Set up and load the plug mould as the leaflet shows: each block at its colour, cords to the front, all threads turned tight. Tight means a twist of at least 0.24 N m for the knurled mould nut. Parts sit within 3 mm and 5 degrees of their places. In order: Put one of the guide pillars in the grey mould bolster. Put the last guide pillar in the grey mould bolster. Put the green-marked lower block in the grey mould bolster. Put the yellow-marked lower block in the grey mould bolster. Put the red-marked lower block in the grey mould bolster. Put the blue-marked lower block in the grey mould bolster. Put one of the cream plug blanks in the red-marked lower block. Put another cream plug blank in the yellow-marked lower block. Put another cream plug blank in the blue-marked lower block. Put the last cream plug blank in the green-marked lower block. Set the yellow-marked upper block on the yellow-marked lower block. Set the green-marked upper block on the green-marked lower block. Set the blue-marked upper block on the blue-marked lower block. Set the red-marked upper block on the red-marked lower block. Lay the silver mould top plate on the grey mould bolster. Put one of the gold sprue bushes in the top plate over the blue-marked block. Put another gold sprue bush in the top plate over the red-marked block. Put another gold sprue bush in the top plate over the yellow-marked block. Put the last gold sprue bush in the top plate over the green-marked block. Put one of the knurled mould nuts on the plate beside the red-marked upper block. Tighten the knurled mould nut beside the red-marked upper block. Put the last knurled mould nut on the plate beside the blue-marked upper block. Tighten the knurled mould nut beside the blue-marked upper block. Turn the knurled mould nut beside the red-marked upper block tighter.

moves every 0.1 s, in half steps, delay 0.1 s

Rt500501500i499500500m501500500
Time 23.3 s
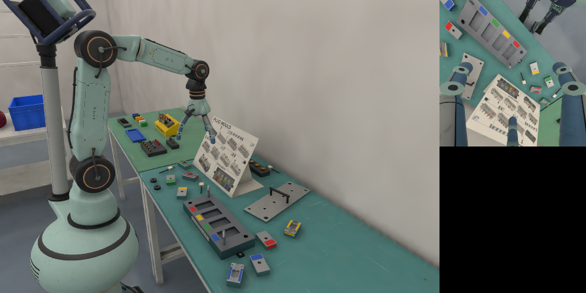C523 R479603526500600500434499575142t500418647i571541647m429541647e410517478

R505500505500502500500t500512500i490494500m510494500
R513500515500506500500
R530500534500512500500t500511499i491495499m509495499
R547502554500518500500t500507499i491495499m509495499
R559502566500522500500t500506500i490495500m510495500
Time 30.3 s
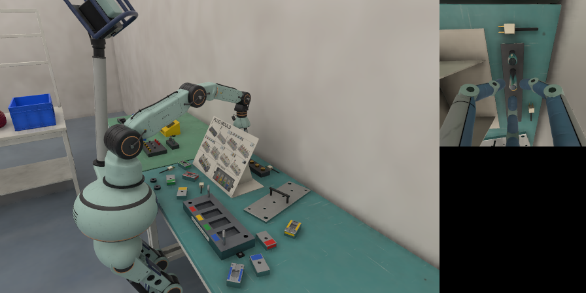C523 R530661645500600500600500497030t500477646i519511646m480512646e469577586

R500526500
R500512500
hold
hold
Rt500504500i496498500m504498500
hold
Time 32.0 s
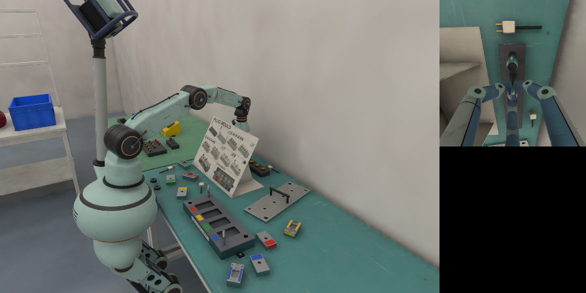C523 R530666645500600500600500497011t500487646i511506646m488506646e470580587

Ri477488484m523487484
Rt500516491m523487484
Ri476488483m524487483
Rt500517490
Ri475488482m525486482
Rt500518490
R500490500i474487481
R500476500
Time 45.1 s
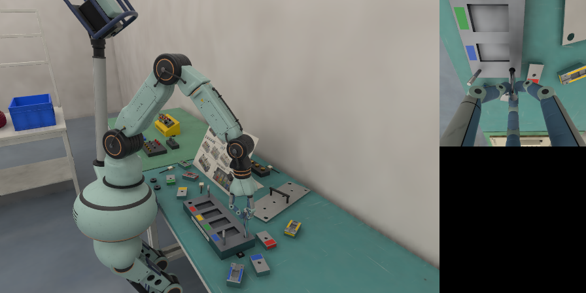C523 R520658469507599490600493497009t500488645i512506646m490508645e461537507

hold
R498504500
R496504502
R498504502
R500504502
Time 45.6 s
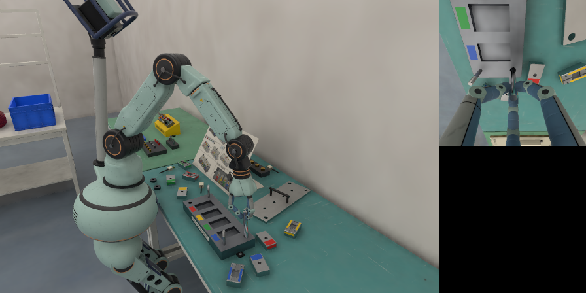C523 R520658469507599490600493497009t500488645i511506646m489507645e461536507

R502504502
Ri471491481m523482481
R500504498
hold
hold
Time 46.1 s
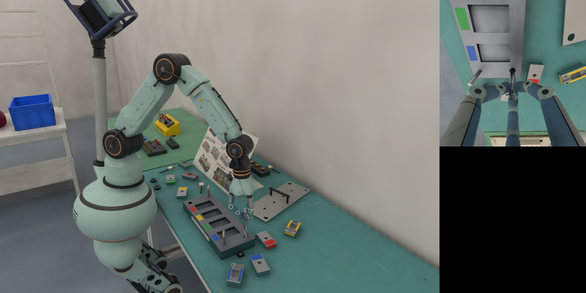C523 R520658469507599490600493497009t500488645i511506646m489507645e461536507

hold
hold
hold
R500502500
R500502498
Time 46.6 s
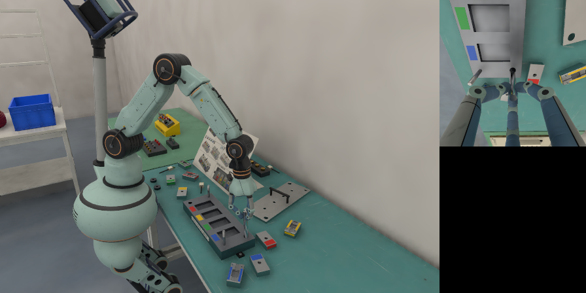C523 R520658469507599490600493497009t500488645i510507646m489507645e461536507

hold
R498500502
Ri474488482m525484482
R500500502
R504496502t500518490i478486483m526486482
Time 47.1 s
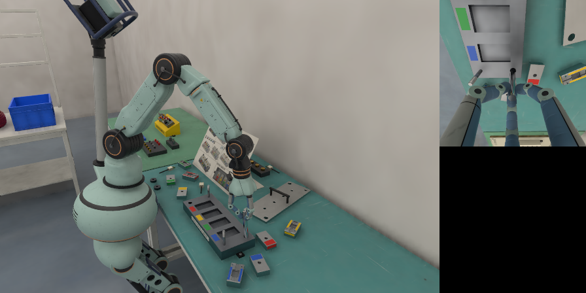C523 R520658469507599490600493497009t500487645i507509645m487505646e461536508

R504498500
R502502500i479485483m528487480
R500506500
R500506500
Rt499518489i479484483m527487481
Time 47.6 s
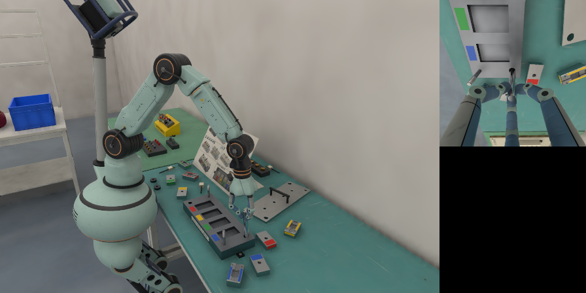C523 R520658469507599490600493497009t500487646i507509645m487505646e461536508

R500506498
R500502496t499518489i480483483m527488481
R502502496
R502502498
R498500498
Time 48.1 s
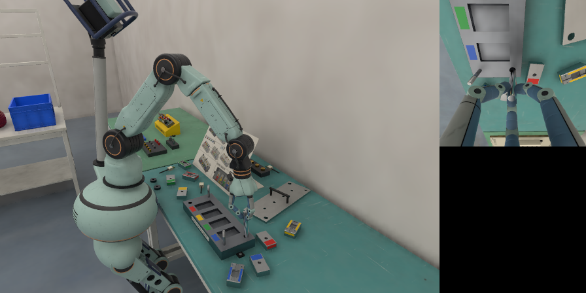C523 R520658469507599490600493497009t500487645i508508645m487505646e461537507

Rt499519489i480482483m528488481
R498500500t499519489
R496498500t499519489
R498500500t499519489i480482483
R500502500t499519489m526488482
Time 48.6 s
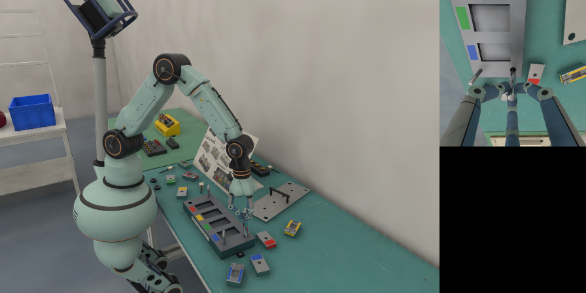C523 R520658468507599490600493497009t500487645i509507646m489506646e461536507

R500504500t499519489
R500506500t499519489m525487482
Rt499519489
R502504498t499519489
R498502500t499519489
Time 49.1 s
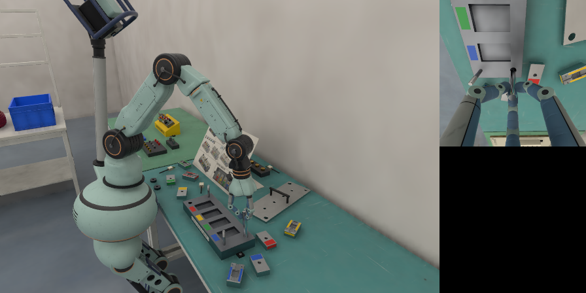C523 R520658468507599490600493497009t500487645i510507646m490506645e461536507

Rt499519489i478482482
R498500502t499519489
R500498504t499519489
R500500502
R500502500t499519489m523486483
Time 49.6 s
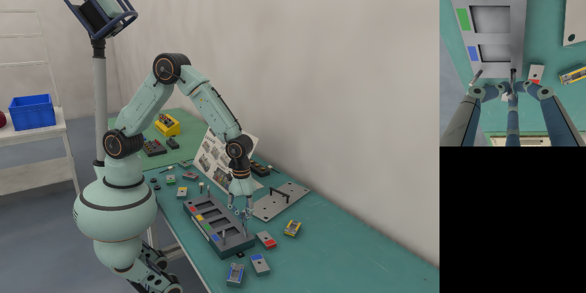C523 R520658469507599490600493497009t500486646i511506646m490506645e460536508

R500504500
R500506500
hold
R500506498
Rt499520489m522486484
R500506500
hold
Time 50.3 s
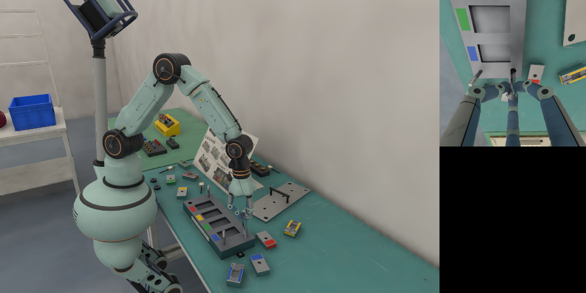C523 R520658469507599490600493497009t500486646i511505646m491506645e461536508

hold
R500502500
R502502500
Rt499520488m521485484
R500504500
R500506500
hold
R500506498
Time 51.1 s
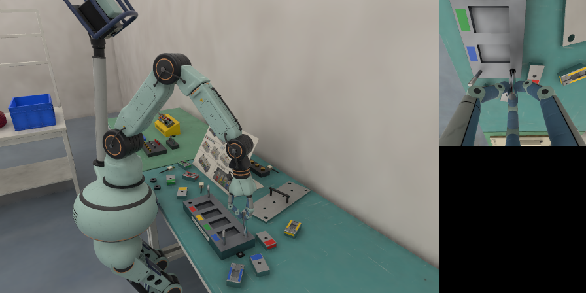C523 R520658469507599490600493497009t500486646i511505646m490506645e461536508

R502504498
R502502500
R502504502
hold
R500506500t499520488m520485484
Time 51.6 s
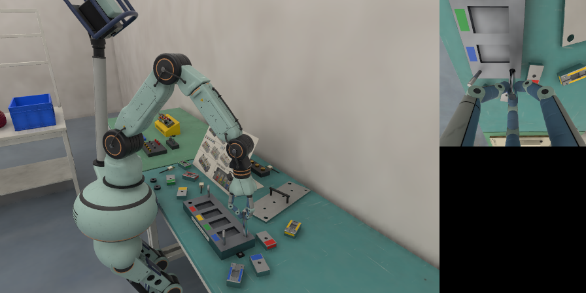C523 R520658470507599490600493497009t500486646i511505646m490506645e461536508

R500506498
R502506498
R502502496
R500504498
Rm519485485
hold
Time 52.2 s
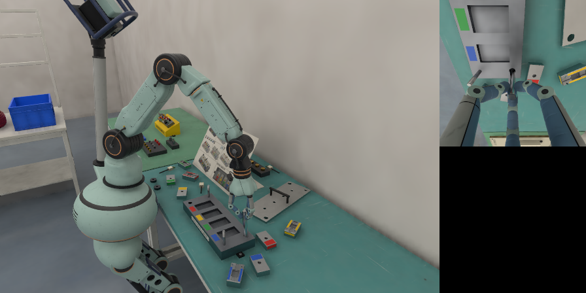C523 R520658469506599490600493497009t500486645i511505646m490506645e461536508

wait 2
R504504498
R502502496
hold
R498504498
R500506500
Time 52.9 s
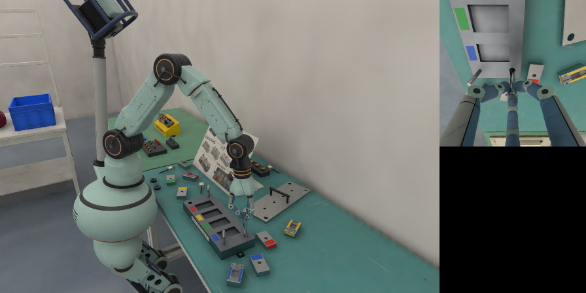C523 R520658469506599490600493497009t500486645i511505646m490506645e461537507

hold
hold
R502504496t500521488m518484486
R504502492
hold
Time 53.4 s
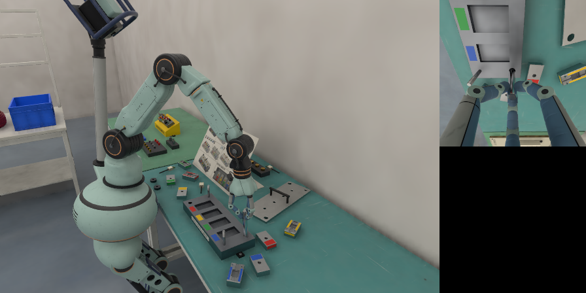C523 R520658469507599490600493497009t500486645i511505646m490505645e461537507

R500500496
R498502498
R498502500
R496500500
Ri478483483
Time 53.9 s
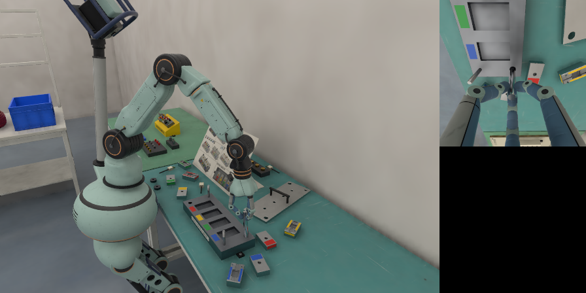C523 R520658468507599490600493497009t500486645i511505646m490505645e461537507

R498498498
hold
R498500500
R500502502
R500504500
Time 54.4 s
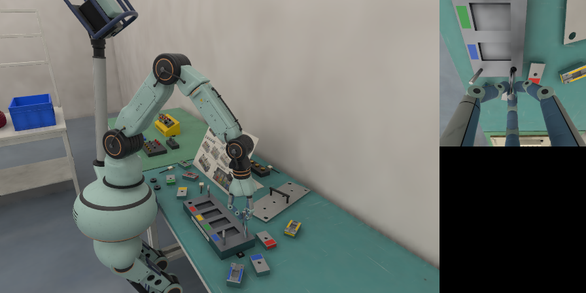C523 R520658468507599490600493497009t500486646i511505646m490505645e461536507

R500504500
R500504500
hold
R498502500
hold
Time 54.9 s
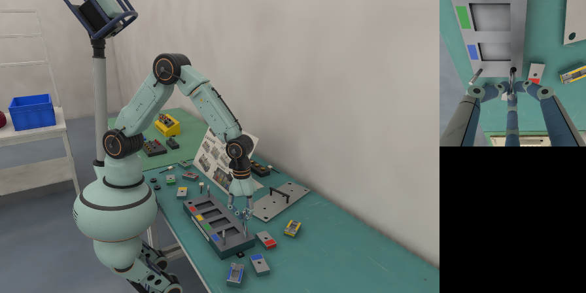C523 R520658468507599490600493497009t500486646i511505646m490505645e461536507

R498500500
R498498502
R498500504
R498502502
R500504500
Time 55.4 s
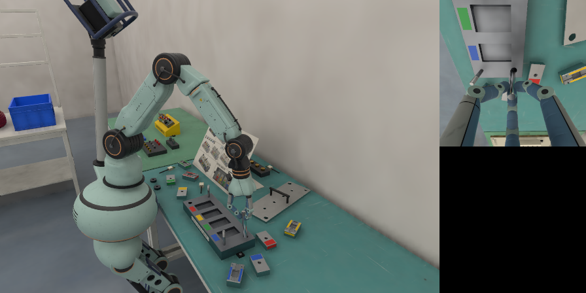C523 R519658469507599490600493497009t500486646i511505646m490505645e460536507

Ri479482483m518485487
R500504500
R500504498
R500502502
hold
R498500502
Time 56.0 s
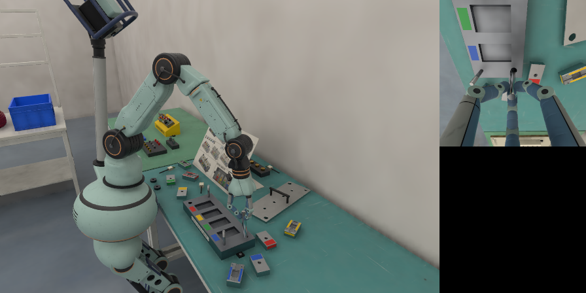C523 R519658469507599490600493497009t500486646i511505646m490505646e460536508

R500498502
R502500502
R502502502
R500504500
R500504500t500522487i479483483m517484487
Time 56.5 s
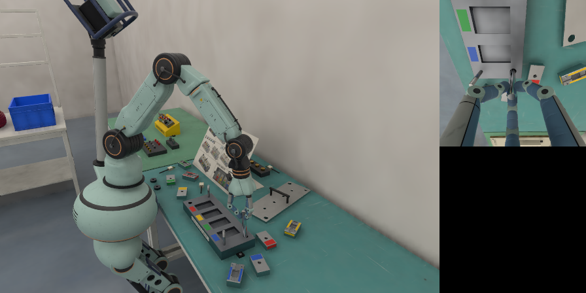C523 R519658469507599490600493497009t500486646i511505646m490505646e461536508

R500504500
R500506500
R500506500
R498506500
R498506500
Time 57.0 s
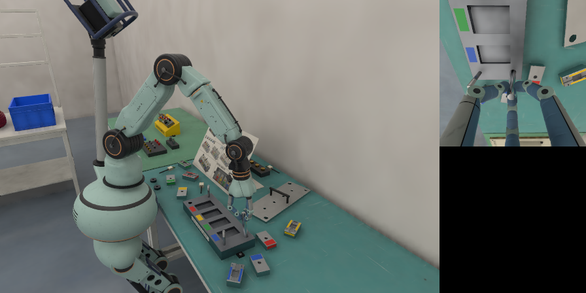C523 R520660469507599490600493497009t500486646i511505646m490505646e461537507

R500506500502500500500
R500506500
R500508500
hold
R500508500500502500500
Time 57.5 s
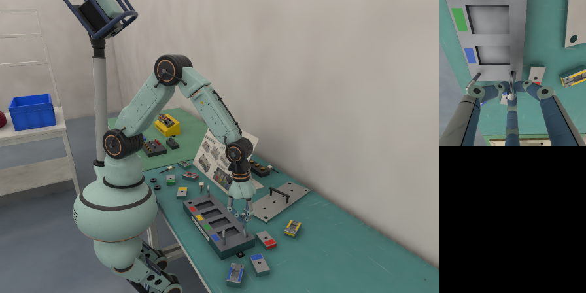C523 R520661469507599491600493497009t500486646i511505646m489505646e462537507

hold
R498506500
hold
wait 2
R500500500
Ri480482484m516485487
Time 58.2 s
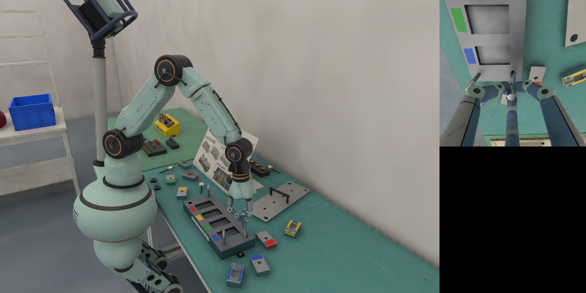C523 R520661469507599491600493496009t500486646i511505645m489505646e462538507

hold
hold
hold
R500494500
R500486500
R500482500
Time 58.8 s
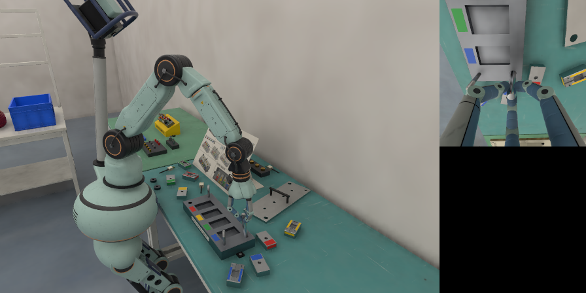C523 R520660469507599491600493496009t500486646i511505646m489505646e461537507

R500482500
R500490500
R500496500
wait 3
R502500500t501523486i481482484m516485488
R506502500498500504500
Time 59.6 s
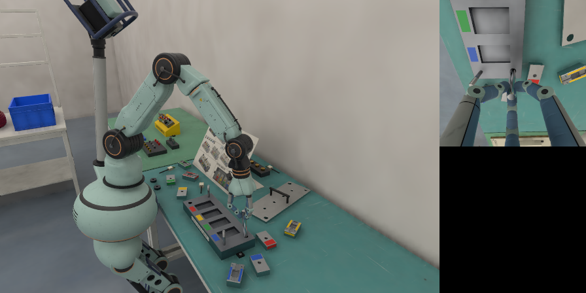C523 R519658469507599491600493496009t500486646i511505646m489505646e460536508

R508504498
R504508500
R500510500
R500510500
R500510500
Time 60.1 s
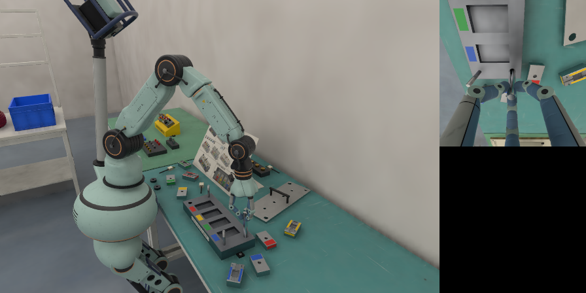C523 R521659469505599490600495496009t500486646i511505646m489505646e462538507

R500510500
R500510500
R500510500
R500510500
R500514500
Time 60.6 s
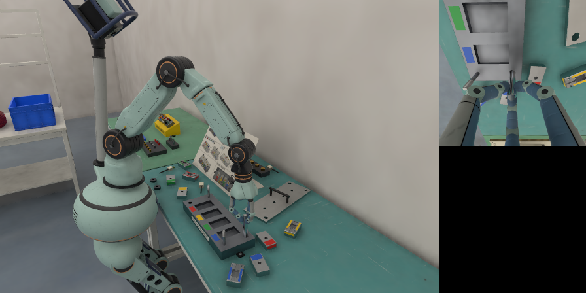C523 R521662469505599490600495496009t500486646i511505646m489505646e463539507

R500498500
hold
hold
hold
hold
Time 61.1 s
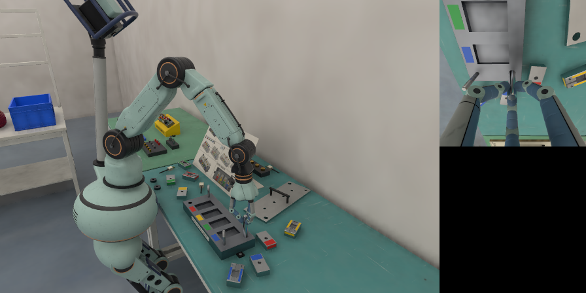C523 R521662469505599490600495496009t500486646i511505646m489505646e464539506

hold
R498498502
R498500502
R498504502
R500508502
R500508502
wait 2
R498504502
hold
R498504502
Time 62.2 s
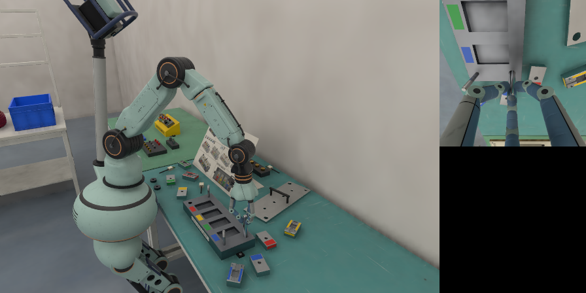C523 R521662469505599490600494496009t500486645i511505646m489505646e464539506

R500500504
R502500504
hold
R500498500
R498500500
R498502502
R500506502t501523486i482482485
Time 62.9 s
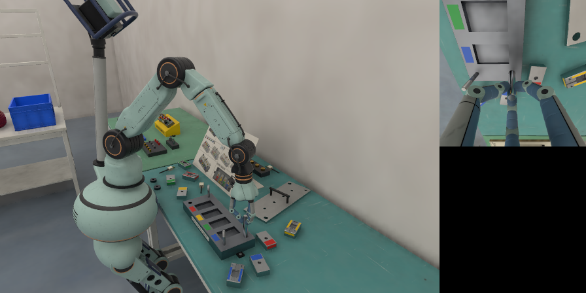C523 R521662469505599490600495496009t500486645i511505646m489505646e464539506

R500506500
R500508500
R500506500
R498502500
hold
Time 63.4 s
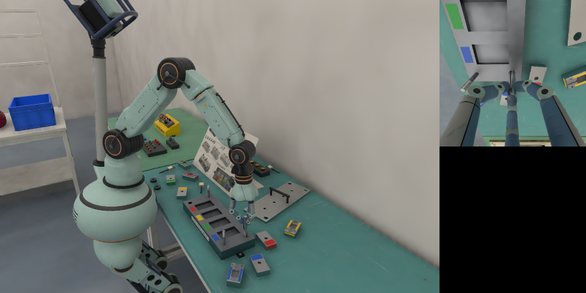C523 R521663469505599490600495496009t500486645i511505646m489505646e464539506

R498502500
R500504500
hold
R500506500
hold
R500506500
R500506502
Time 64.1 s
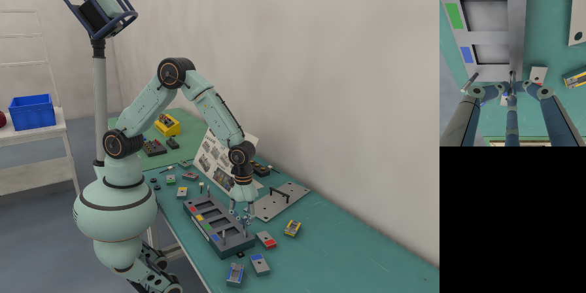C523 R521664468505599490600495496009t500486645i511505646m489505646e464540506

R500506500
R498508500
hold
R500506500
hold
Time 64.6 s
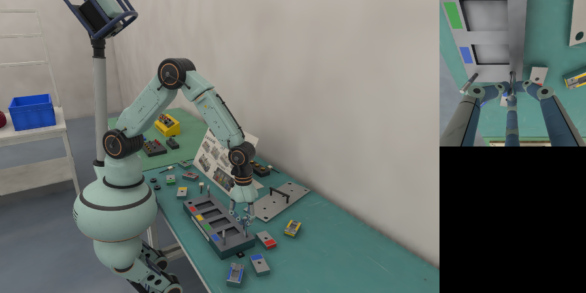C523 R521664468505599490600494496009t500486645i511505646m489505646e465540506

hold
R500504500502500500500
R500506500
hold
R500506500
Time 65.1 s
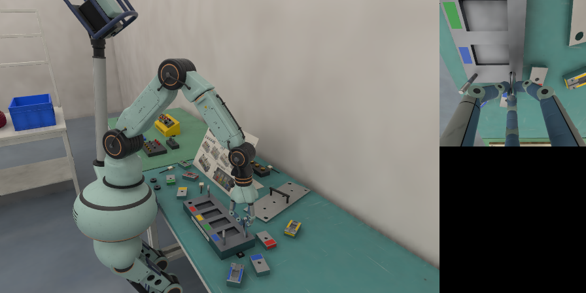C523 R521665468505599491600494496009t500486645i511505646m489505646e465540505

hold
R500500500
hold
R500500500
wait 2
R500486500
R500472500
R500464500
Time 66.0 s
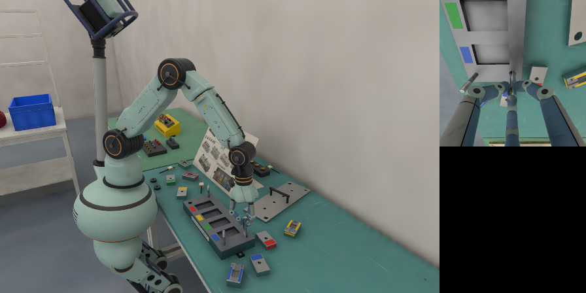C523 R521663468505599491600495496009t500486645i511505646m489505646e464540505

R500468500
R500480500
hold
hold
hold
hold
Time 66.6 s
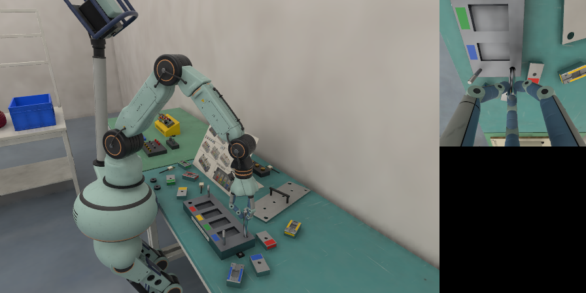C523 R521657468505599491600495496009t500486645i511505646m489505646e461537507

R502498498504500502500
R504498496508500504500
R504500496510500504500
R502504498
R500510500
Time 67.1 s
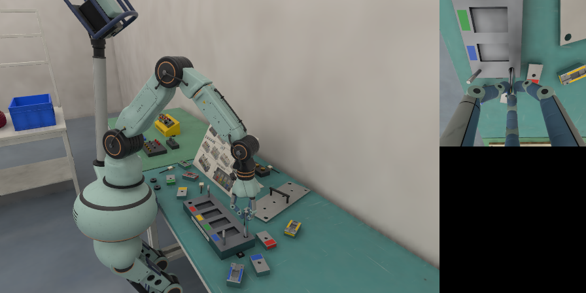C523 R522657468503600496600497496009t500486645i511505646m489505646e462538505

R500512500
R500510500
R500510500
R500510500
R500510500
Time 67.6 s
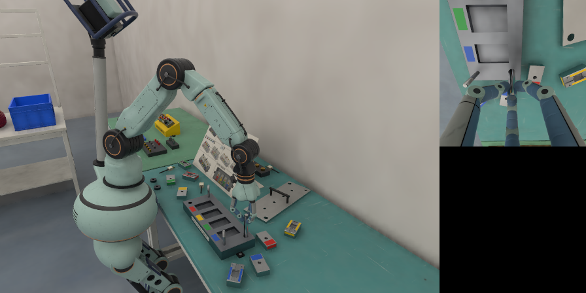C523 R522661468503600496600497496009t500486645i511505646m489505646e464540504

R500510500
R500510500
R500510500
R500508500
R500506500
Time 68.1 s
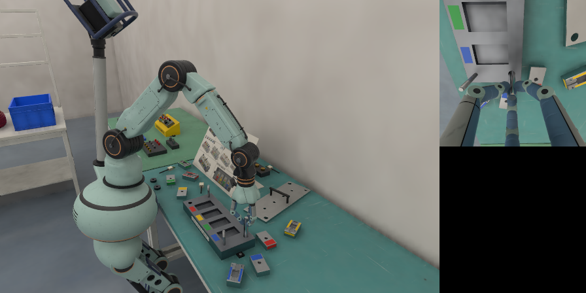C523 R522664468503600497600497496009t500486645i511505646m489505646e465542503

R500506502
R500504502
R500502500
hold
hold
R500500500
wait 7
Rt501522487i482484487m517487488
Rt500511495i491492495m508493495
Rt500499500i500499500m499500500
Rt500498500i502501500m498501500
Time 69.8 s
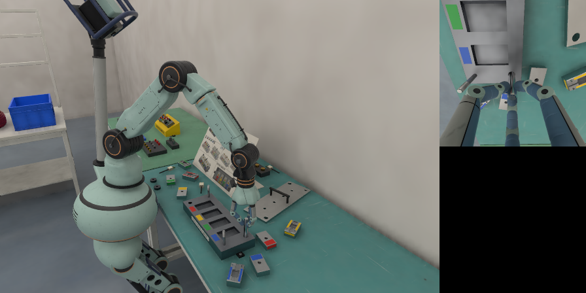C523 R522664468503600496600497496010t500486646i512505646m489505646e466542503

Rt500496500i504502500m496502500
Rt500494500i506504500m493504500
Rt500493500i506505500m493505500
Rt500497500i504504500m496503500
hold
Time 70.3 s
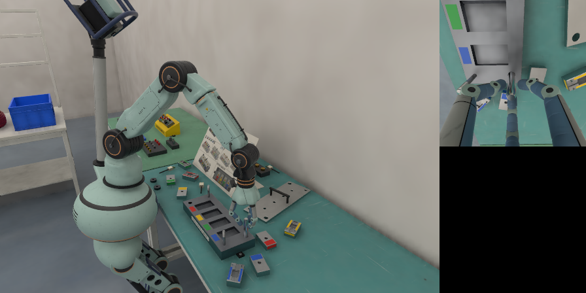C523 R522665468503600496600497496027t500477646i518510646m481510646e466542503

Rm500501500
Rt500501501
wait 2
R500498500
R500484500
R500466500t500498500i501501500m499501500
R500448502
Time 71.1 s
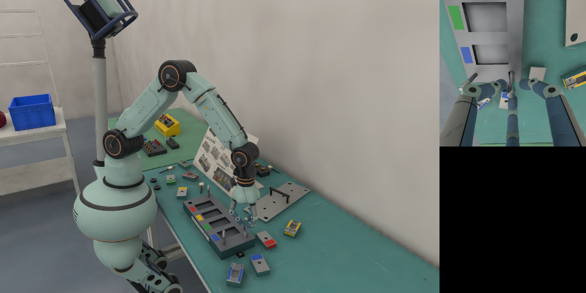C523 R522661468503600496600497496027t500478647i519511646m481511647e464540504

R500440508500500502500
R503442536
R508448568
R513454598
R513456618502500500500
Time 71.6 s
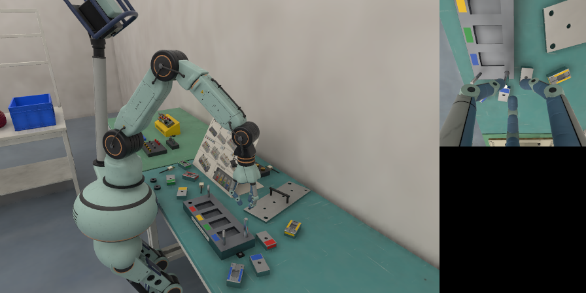C523 R523647478502600496600497496030t500477647i520512647m480512647e458534510

R513458624
R513460622
R515458624
R515458624504500500500
R515458624
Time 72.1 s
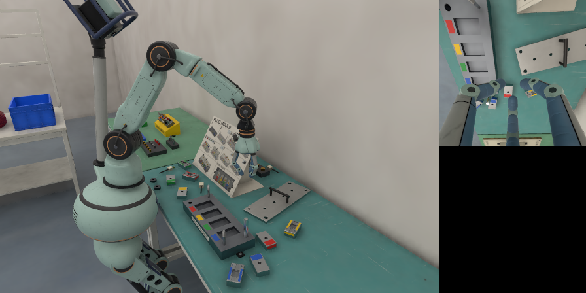C523 R526635512503600496600497496030t500477647i520512647m480512647e452528525

R515458626
R515460624502498500500
R515458624
R513458624504500500500
R513460624
